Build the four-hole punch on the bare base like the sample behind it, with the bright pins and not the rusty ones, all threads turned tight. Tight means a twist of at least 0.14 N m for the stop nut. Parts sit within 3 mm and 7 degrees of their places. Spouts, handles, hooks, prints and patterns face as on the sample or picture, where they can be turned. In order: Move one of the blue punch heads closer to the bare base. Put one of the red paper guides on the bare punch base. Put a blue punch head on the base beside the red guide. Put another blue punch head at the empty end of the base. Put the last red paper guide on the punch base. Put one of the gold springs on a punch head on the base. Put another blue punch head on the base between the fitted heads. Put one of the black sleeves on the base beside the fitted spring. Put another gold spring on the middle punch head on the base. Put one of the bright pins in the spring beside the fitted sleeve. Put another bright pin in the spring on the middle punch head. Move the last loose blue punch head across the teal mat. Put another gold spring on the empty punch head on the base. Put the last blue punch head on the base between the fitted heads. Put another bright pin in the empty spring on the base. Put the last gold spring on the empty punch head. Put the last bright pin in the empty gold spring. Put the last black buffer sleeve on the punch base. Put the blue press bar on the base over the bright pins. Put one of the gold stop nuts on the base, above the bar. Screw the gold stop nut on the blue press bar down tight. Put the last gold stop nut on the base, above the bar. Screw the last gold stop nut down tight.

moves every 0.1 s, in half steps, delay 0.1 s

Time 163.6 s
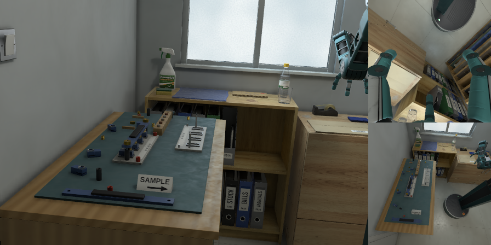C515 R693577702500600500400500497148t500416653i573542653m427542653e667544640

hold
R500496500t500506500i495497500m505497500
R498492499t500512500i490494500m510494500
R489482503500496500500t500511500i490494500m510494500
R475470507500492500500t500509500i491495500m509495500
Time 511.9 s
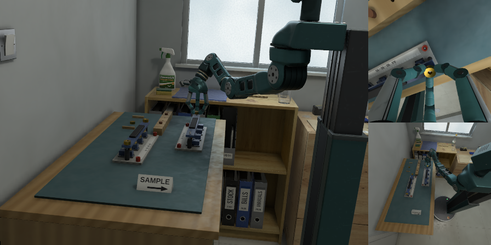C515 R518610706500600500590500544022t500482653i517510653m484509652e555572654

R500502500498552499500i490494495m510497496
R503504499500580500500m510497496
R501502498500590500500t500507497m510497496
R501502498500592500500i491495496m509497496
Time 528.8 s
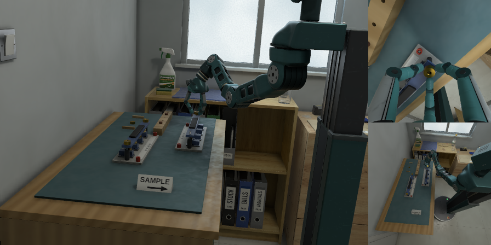C515 R518611706500600499598500522032t500476652i520512652m479512652e556575653

R500498500499444502500t500499500
R500500500500478500500
hold
hold
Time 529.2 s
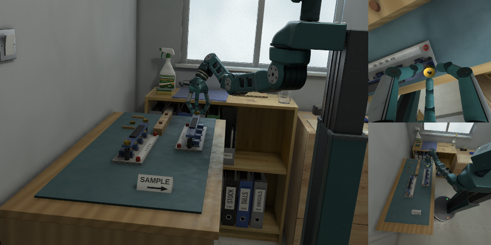C515 R518611706500600499584501554034t500475652i522513652m478513652e555567656

R500502500t500502500i499499500m502499500
Rt500505500i497498500m503498500
R500502500
Rt500505500i497498500m504498500
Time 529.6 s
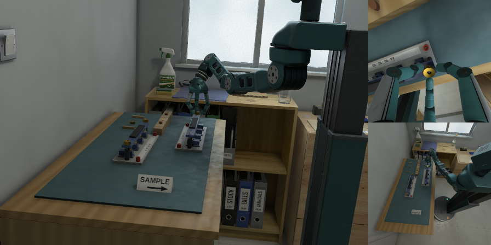C515 R518611706500600499584501554029t500478652i520512652m480512652e555567656

Rt500505500i497498500
R500500500500508500500t500499500i497498500m504498500
R500500500500540500500i497498501
R502500501501576498500t500504499i498499499m503498499
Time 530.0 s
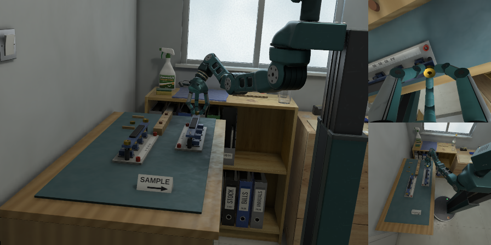C515 R518611706500600499587501549024t500479653i517510652m483510653e556571655

R500500500500594500500t500509497i494496496m507496496
R499500497500598500500t500513495i490494494m511493494
R501500498500598500500m512493494
R500500500500598500500
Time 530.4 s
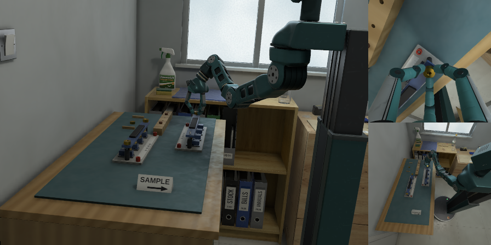C515 R518611706500600499598500482021t500481653i516509651m484509652e556585648

R500500500501598498500m511494494
R500498500501590498500
R500498500500558500500
R500498500500522500500
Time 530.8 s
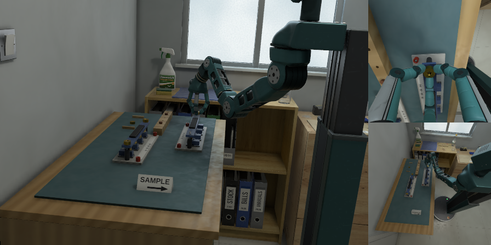C515 R518611706500600499570500429021t500481652i516509651m484509652e553590644

hold
hold
Rt500508497i493496497m509495496
R500496500500492500500t500503499i498499499m503498499
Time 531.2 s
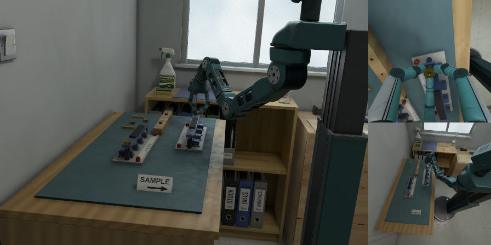C515 R518611706499600499563500422021t500481652i516509651m484509652e553590643

R500496500500460500500t500499500i501500500m499500500
R502498501500424500500t500499500m499501500
R502500501500406500500t500498500i501501500m499501500
R502500501499402502500t500498500i502501500m498501500
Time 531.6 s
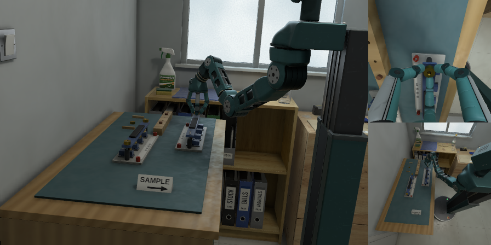C515 R518611706500600499591500459025t500479653i517510652m482510653e555587647

R500500500499402502500t500495499i504502500m496502499
R500500500499402502500m497502500
R500500500500404500500t500497500i503502501
R500498500501410503500m499501500
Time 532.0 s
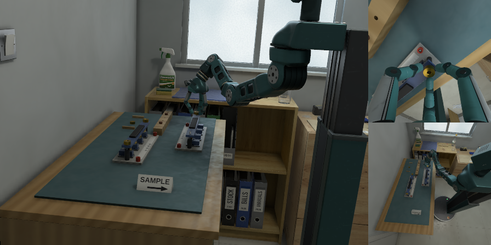C515 R518611706500600499595500530033t500474652i521512652m479512652e556575653

R498498499501442503500
hold
hold
R500500500500500500500
